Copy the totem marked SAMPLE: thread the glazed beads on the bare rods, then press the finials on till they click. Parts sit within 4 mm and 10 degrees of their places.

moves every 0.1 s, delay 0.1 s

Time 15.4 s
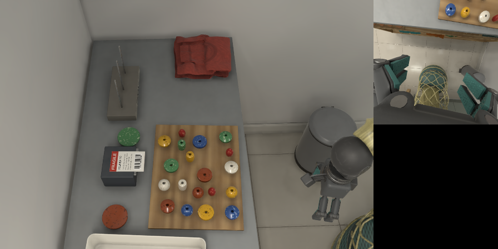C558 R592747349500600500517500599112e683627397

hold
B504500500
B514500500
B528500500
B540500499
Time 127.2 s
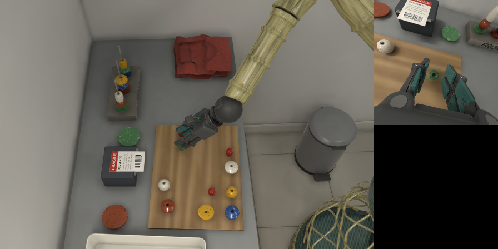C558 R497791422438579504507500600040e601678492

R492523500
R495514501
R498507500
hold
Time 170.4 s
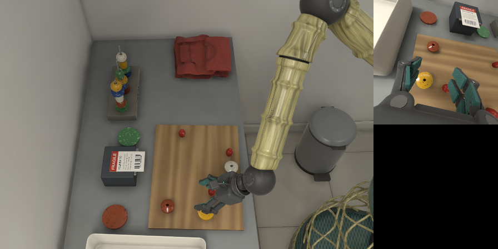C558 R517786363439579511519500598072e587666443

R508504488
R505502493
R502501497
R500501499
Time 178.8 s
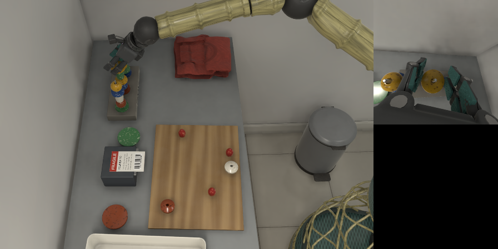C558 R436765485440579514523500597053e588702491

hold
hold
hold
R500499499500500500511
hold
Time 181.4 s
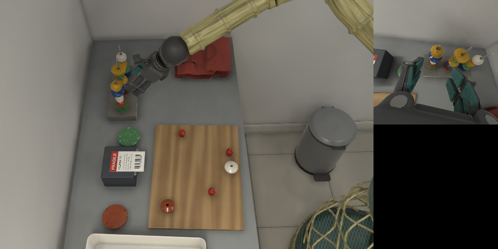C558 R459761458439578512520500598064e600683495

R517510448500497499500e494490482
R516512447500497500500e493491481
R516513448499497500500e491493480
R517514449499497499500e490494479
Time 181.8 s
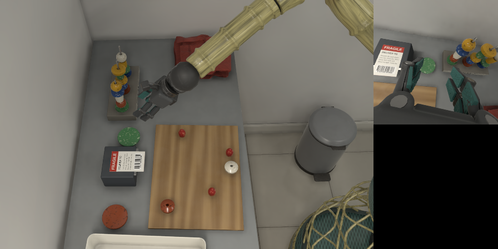C558 R466766435439578510516500599064e598678487

R517514449500497499500e490495478
R517515449500497500500e489496477
R517515448500497500500e488497475
R516515448500497500500e488499474
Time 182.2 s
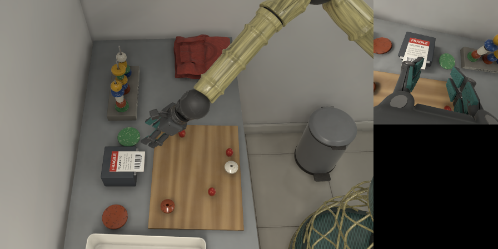C558 R473772413438578507512500599064e593675477

R516515449500497500500e488500473
R516516450500497499500e488500472
R516515451500497499500e488501472
R515514453499498500500e488502472
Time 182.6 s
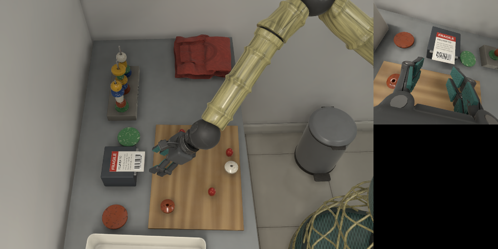C558 R480779390439579505508500600064e588675464

R514512458499498500500e490502474
R513511464500498500500e491503476
R511510470e492504480
R508508475e494503483
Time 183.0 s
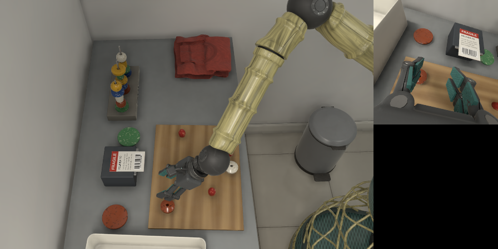C558 R486785373438579503505500600064e583676453

R506505481e496502487
R504503486
R503502492
R502501496
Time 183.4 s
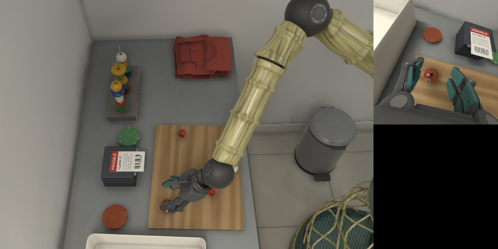C558 R488787365438579503505500600064e581677446

hold
R500500500
hold
hold
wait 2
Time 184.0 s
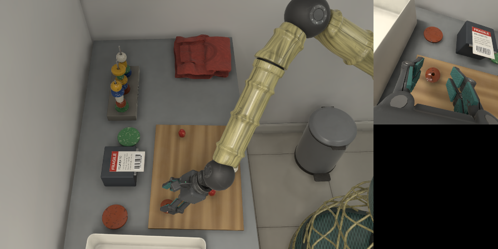C558 R488787365438579503505500600064e581677446

R497507500
R494516501
R491524501
R490527500e489520497
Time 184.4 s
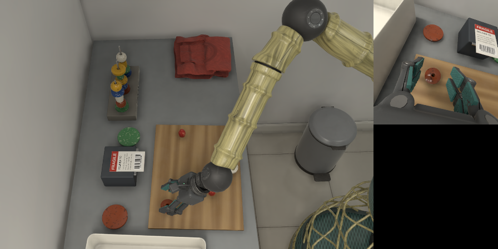C558 R486792365439579503505500600064e579679445

R492523500
R495515500
R498506500
hold
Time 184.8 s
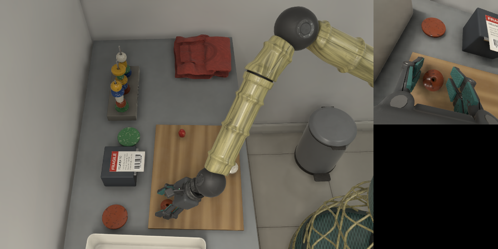C558 R483801365439579503505500600064e575686443

hold
R500500500500500500476
hold
hold
hold
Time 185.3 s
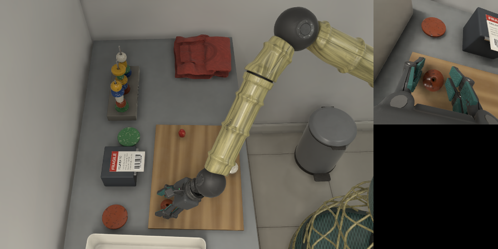C558 R483801365439579503505500600050e575686443

hold
hold
R500493500500500500493
R500485501500500500504
R499472507
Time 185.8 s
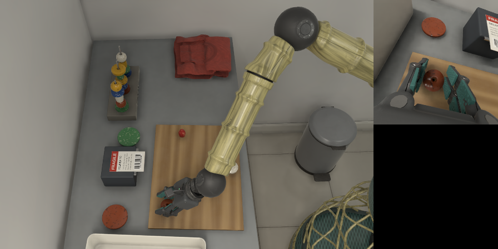C558 R483800365439579503505500600046e575686443

R496463516e513481518
R493462530500501500500e515483527
R491468542500502500500e516486532
R490475548500503500500e516490533
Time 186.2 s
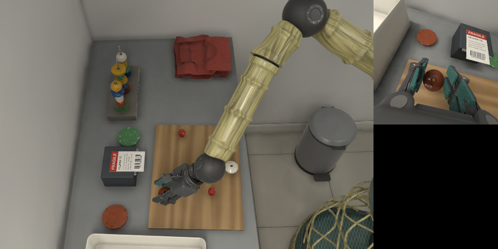C558 R481786372438579503506500600046e581678450

R489480550500503500500e515493532
R488483551500503500500e514496531
R488484552500503500500e514497531
R489485553500504500500e514499529
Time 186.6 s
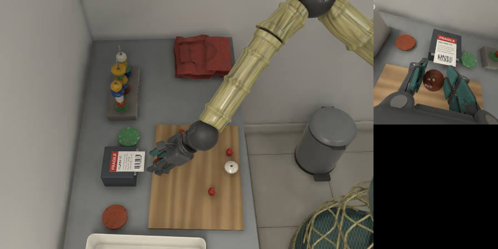C558 R477776394438579505510501600046e588675465

R488485553501504500500e514500528
R488485552501504500500e513501526
R489484552500504500500e513501525
R489484552500504500500e513502524
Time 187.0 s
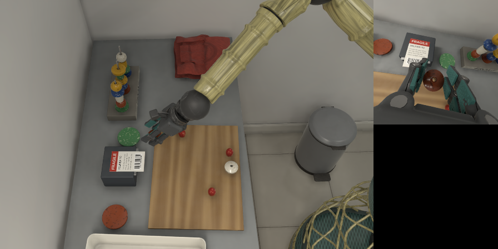C558 R472770417439579509515500599046e594675477

R488484552500504500500e512503522
R487486552500505500500e511504520
R487486551501504500500e509506519
R486486552501504501500e508507518
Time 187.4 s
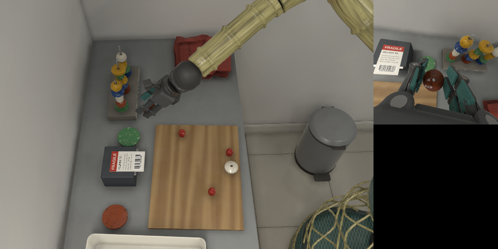C558 R467763441440579512521501598046e599676488

R484486551500504501500e505508515
R482487550500504500500e502510512
R480488550500504500500e499512509
R478490550501504501500e497514507
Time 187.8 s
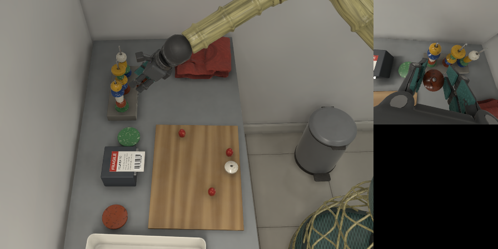C558 R459757466441579516528501596046e602682496

R477489549501504501500e494516505
R476490546500503501500
R475491543500503501500
R476493538
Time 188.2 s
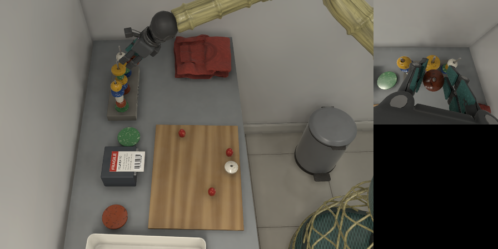C558 R450753485442579519532501595046e599688497

R478494532501502501500
R481495526
R484496520501501501500
R487497515
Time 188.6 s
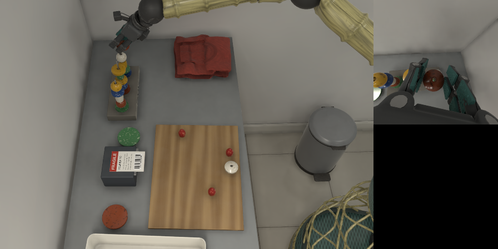C558 R440751501442579520534501594046e593695494

R491498510
R495498505
R498498502
hold
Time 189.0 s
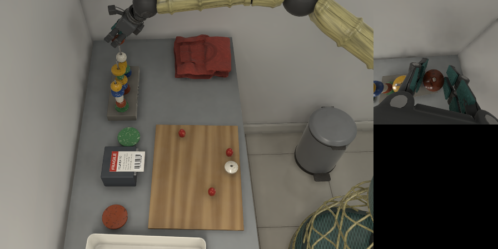C558 R436750506442579521535501594046e589699492

hold
hold
R500507499e499505502
R500513499e499508503
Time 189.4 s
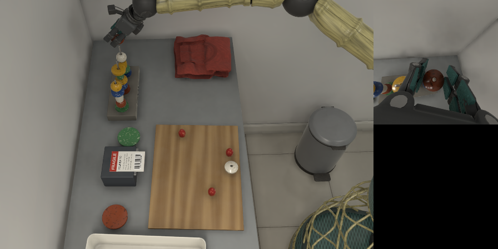C558 R436751506442579521535500594046e589700492

R500515499e499507503
R500512499
R501516499
R501522499
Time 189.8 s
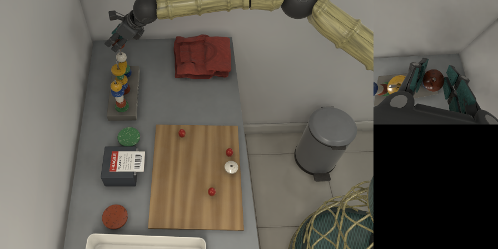C558 R436757506442579521535500594046e589702492

R500523499
R500517499
R501507499
hold
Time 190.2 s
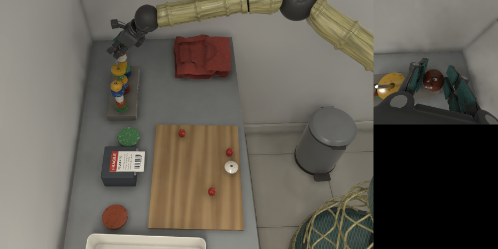C558 R436766506442579521535500594046e588705493

hold
R500499499
R500499499500500500511
hold
hold
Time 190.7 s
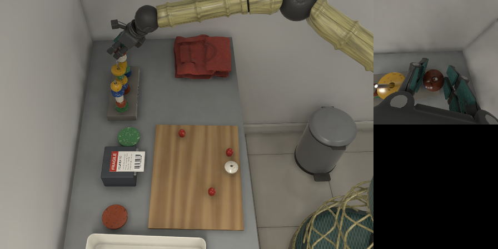C558 R436766506442579521535500594046e588705493

hold
hold
hold
R505497498
R511494495
